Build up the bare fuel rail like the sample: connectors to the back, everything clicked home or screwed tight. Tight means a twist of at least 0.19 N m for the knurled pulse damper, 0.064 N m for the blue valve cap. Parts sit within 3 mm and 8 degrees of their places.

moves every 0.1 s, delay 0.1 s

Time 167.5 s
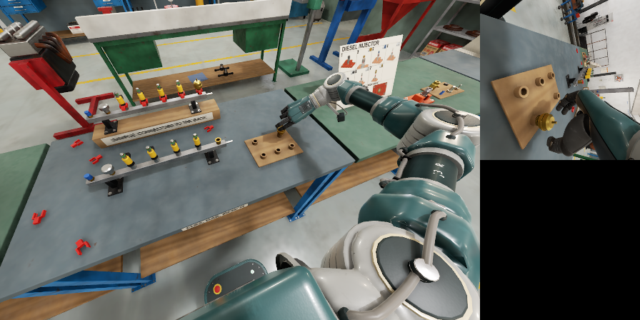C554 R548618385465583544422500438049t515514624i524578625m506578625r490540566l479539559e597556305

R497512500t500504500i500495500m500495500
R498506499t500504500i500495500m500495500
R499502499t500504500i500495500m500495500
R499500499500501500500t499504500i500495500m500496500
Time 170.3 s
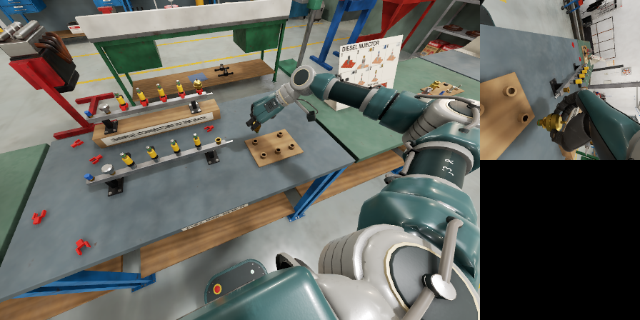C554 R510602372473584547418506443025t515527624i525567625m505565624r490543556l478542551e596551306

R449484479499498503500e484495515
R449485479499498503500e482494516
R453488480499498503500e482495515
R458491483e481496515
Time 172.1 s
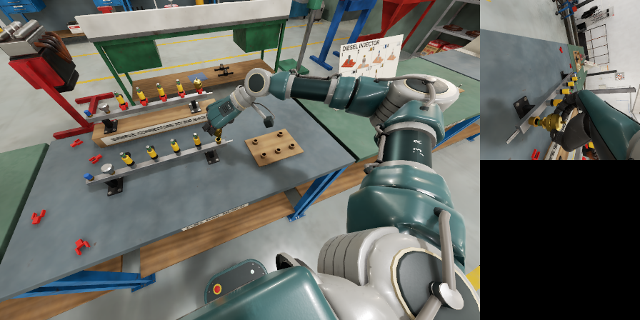C554 R478597360467583545420500440024t515526624i525567625m505565624r490543556l478542551e583547318

R500500500498500505500
R501501501496500507500
R501503501495500508500
R501506501496500507500
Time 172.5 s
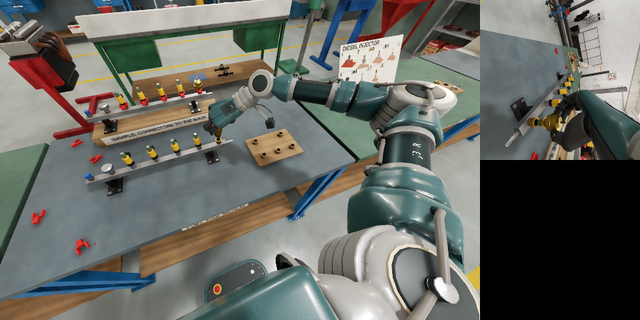C554 R478598360459582540420489440024t515526624i525567625m505565624r490543556l478542551e585551316

R500509500498500504500
R499511499
R499512498
R499512498i496483494m501488495
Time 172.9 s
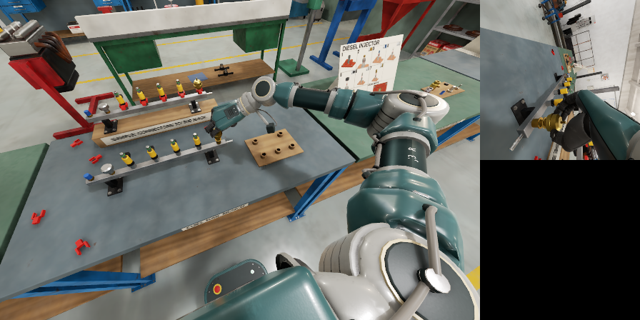C554 R478603361456581539421485441024t515526624i525567625m505565624r490543556l478542551e585554316

R500511498
R500512499500500500500
R499514499
Rt505529489i498485495m500487495
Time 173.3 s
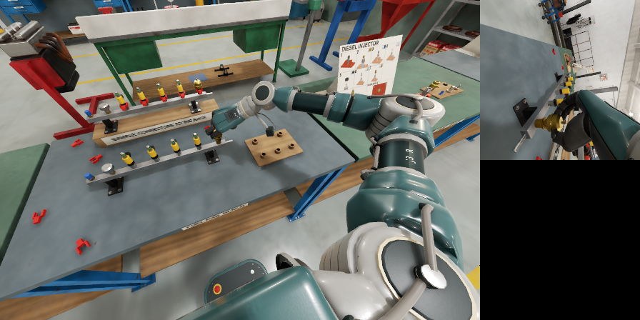C554 R478604362455580540421485441025t513526624i523567625m506565624r490543556l478542551e585556317

R500511500
R500505500
R499499499
R499496499e499494501
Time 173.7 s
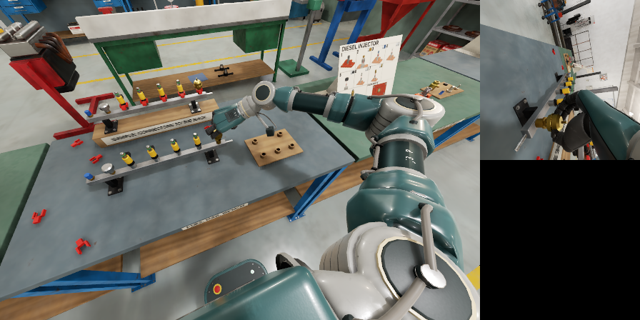C554 R479604361455581539421485441025t514527624i524567625m506566624r490543556l478542551e585556316

R499493499
hold
hold
hold
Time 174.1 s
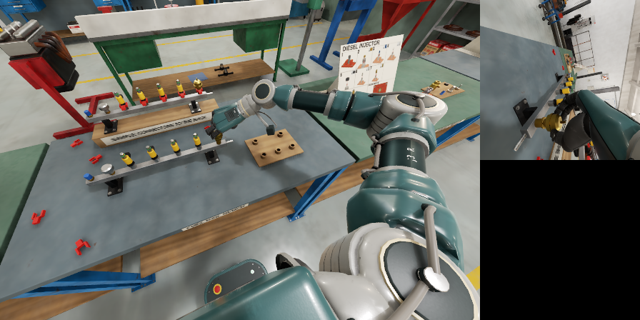C554 R479604360456581538421485440025t515526624i524567625m506565624r490543556l478542551e585554316

R499495498t501515496i499492498m500493498
R499496498t499500500i500499500m499500500
R499497498t499499500i500501500m500501500
Rt499499500i499502500m500503500
R500498498t500499500i500502500m500504500
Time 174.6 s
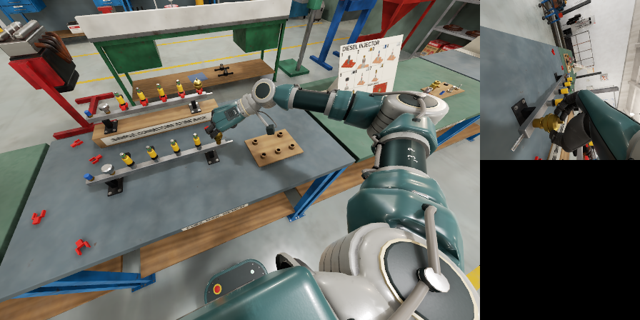C554 R478603361455581539421485441029t515524624i524569625m506566624r490543556l478542551e585554316

R502494497t500499499i500503500m500504500
R504486495500502500500t500492499i500508500m500509500r500498504l500499503
R504480494499505500500t500493500i499506500m500508501r500499503
R504480495497511501500r500498507l501498505
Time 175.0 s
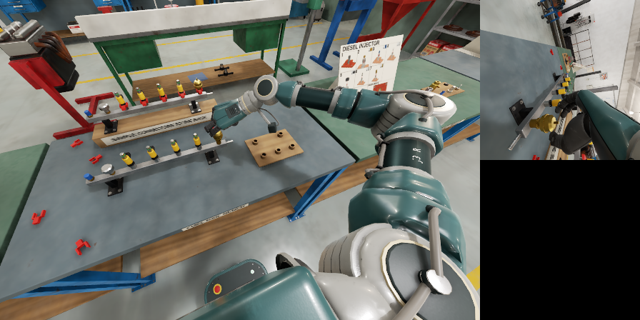C554 R480597360457581540419485444043t515518624i524576625m506575625r490542558l478541553e587552314

R503485499496517503500r500499504l501500503
R498495508496522504500r500500504l500500503
R492504519496525504500r500500502l500500503e494487504
R485509529497523505500t500501500r500500502l500500502e485485511
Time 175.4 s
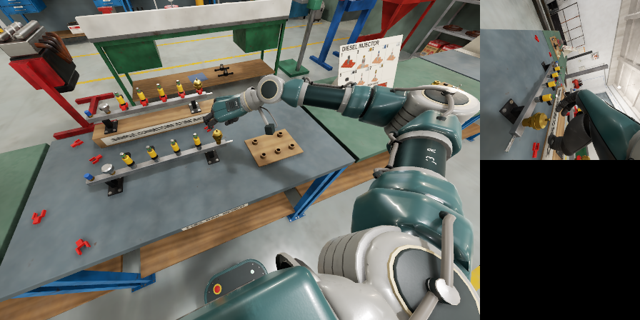C554 R480595364466582547407477472046t515516624i523577625m506576625r490541564l478540557e589548313

R481510536498520505500r500500502
R482511535498516503500r500500501l501500501
R486509528499513502500r500499501e477494514
R491508517500509502500e485501509
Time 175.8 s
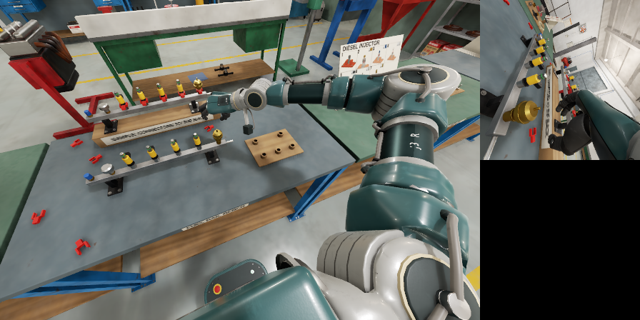C554 R473599379473582551404471496045t515517624i523577625m506576625r490541565l479540559e579542320

R495505508500506502500l500499501e493508505
R498503503e498507502
Re499503501
hold
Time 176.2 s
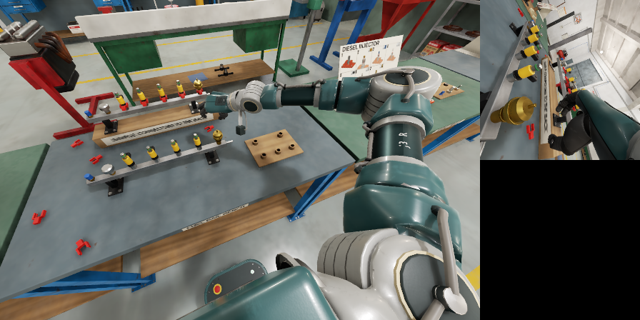C554 R472601382475581552405470501045t515517624i523577625m506576625r490540566l478539560e577545321

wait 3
Rt500497501i500504501m500496498
Rt500488502i497514502m499483488
Rt500479500i495522500m499470469
Rt500477498i494522497m500474461
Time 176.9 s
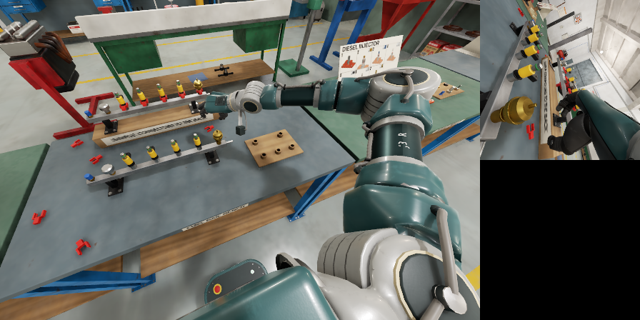C554 R472601382475581552405470501052t515509626i522587627m505563617r490540566l478539560e577545321

Rt500483497i494514496m501487468
Rm501499483
Rm501499492
Rm500500496
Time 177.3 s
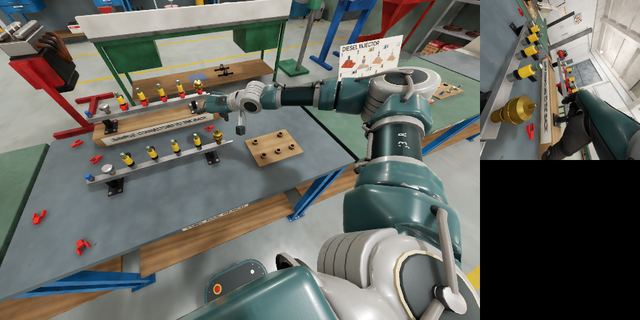C554 R472601382475581552405470501072t515488623i515605623m506544578r490540566l478539560e577545321

hold
Rt500504501i500496501
R498500500499503499500t500512501i500486502
R497501504497506498500t500517501i500482502
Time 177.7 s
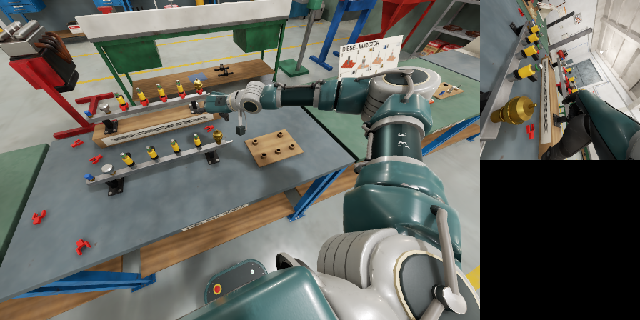C554 R472601382476582552405470503064t515493624i515599625m506544575r490540566l478539560e577545321

R494507512491512496500t500514501i500485501
R492514521485519494500t500513500i500488500
R490521528480525494500t500512500i500490500e459500517
R490526532477530496500t500506500i500495500m500500499l500500499
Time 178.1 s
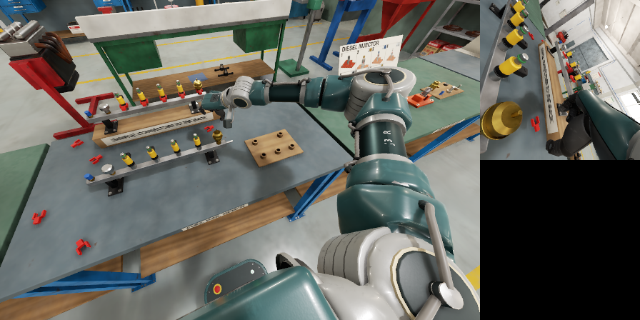C554 R470607390493593537407480532036t515512624i515581625m506544575r490540566l478539560e565546327

R492528531477531498500t500499500i500499500l501500500
R494528527478529501500t500502500i500498500
R496524520483524503500t501508499i501490499r500500499l500500499
R497519512489517503500t501500500i500499500r500501500l500501500
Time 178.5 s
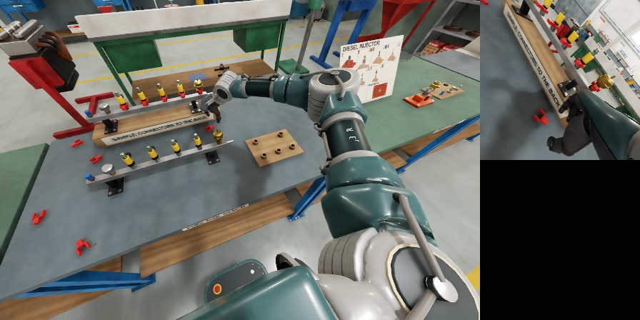C554 R468620401502600506429497571029t515516624i515576625m506544574r490540566l479539559e547551331

R499512506494510502500t500501500i500502500r500500501l500500501
R500507501498505501500m500500501r500500501l500500501
Ri500501500
R499501498
